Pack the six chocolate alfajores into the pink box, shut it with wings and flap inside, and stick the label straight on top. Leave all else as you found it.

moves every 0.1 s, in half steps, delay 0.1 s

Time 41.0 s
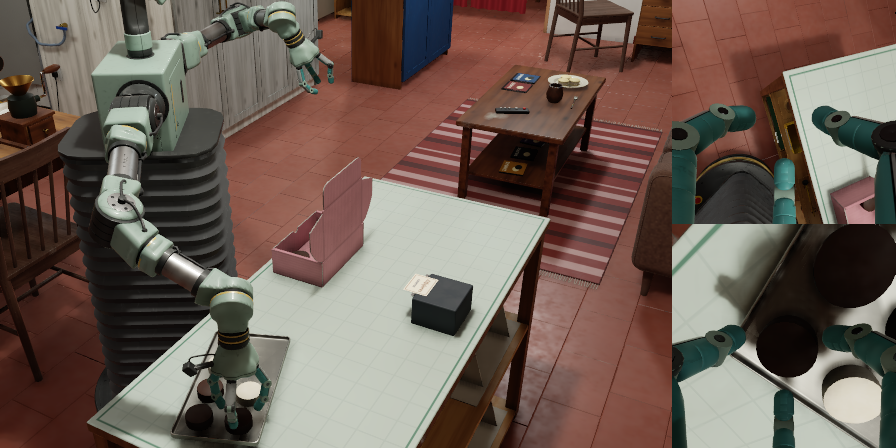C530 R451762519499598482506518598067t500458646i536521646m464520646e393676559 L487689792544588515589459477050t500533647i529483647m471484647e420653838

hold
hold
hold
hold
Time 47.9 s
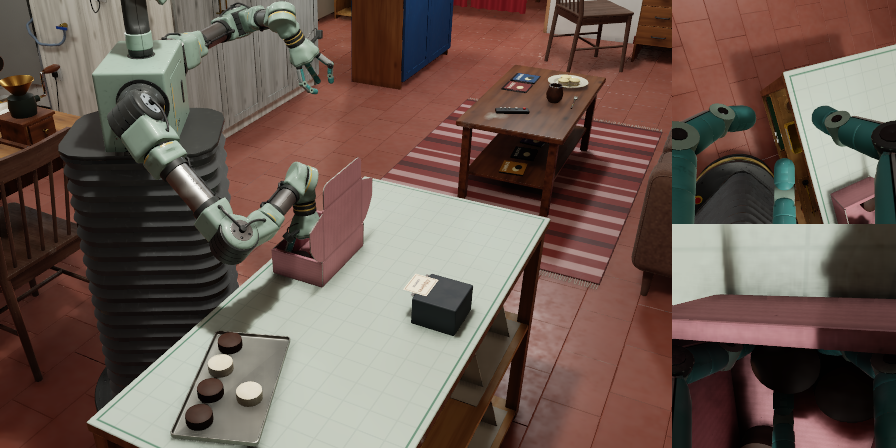C530 R483766656509598485449518584051t500467646i529517646m471516646e441715605 L487689792544588515589459477050t500533647i529483647m471484647e420653838

hold
Rt500503499i495497499m505498499
Rt500501500i500500501m501500500
Rt500499500i501501500m499501500
Rt500497500i502501500m498501500
Rt500497500i502501500m497501500
Ri502501500m498501500
hold
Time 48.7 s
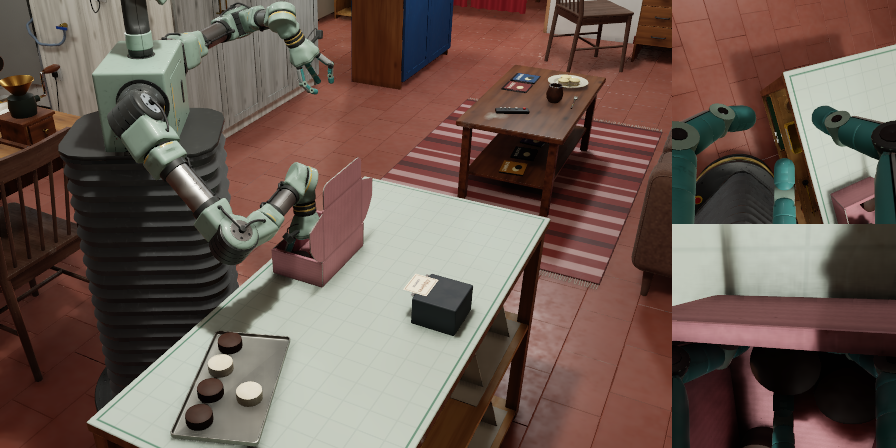C530 R483766656509598484449518584058t500463646i532518646m468518646e441715605 L487689792544588515589459477050t500533647i529483647m471484647e420653838

Rt500499500m499501500
R497484500t500498500m499501500
R497462500i501501500
R499432498
R499408498500504497500
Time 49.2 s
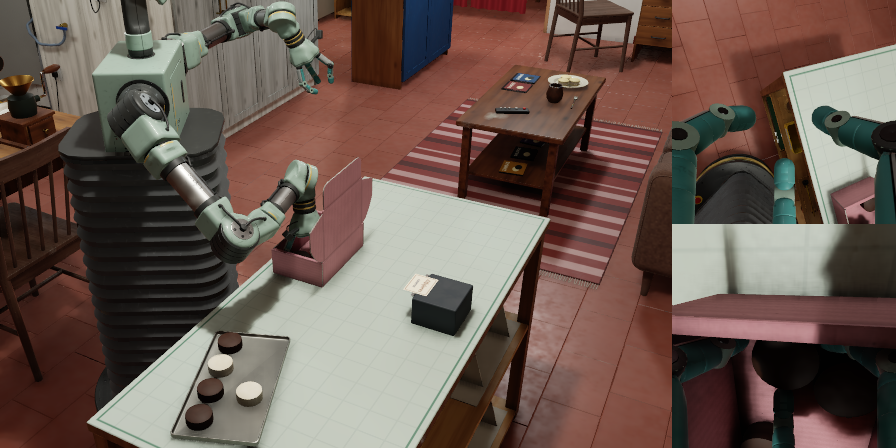C530 R483762656509598485449518584061t500461646i534519646m467519646e443712604 L487689792544588515589459477050t500533647i529483647m471484647e420653838

R487394487503512495500e536424465
R468392470507522489500e516420443
R449408441510530484500e480432418
R435436411509530480500e439452397
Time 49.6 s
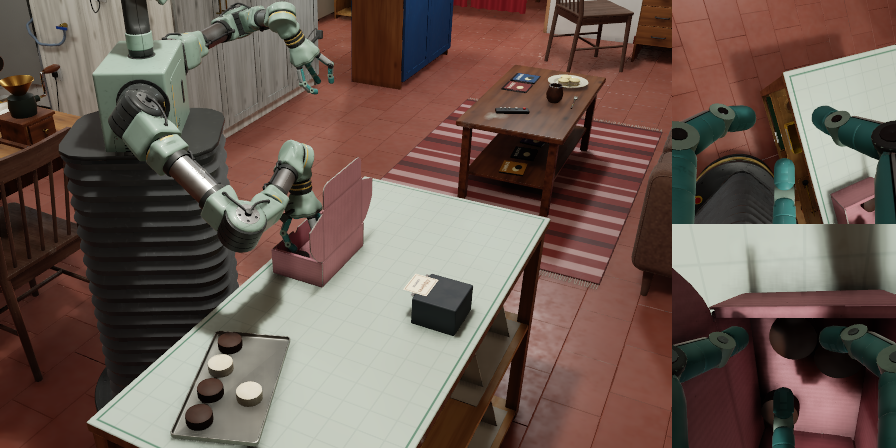C530 R480746653513598486457518589061t500461646i534520646m467519646e446700596 L487689792544588515589459478050t500533647i529483647m471484647e420653838

R433470387506528479500e405474389
R441498370503526482500e379490392
R453518363500526484500
R462528358497526484500
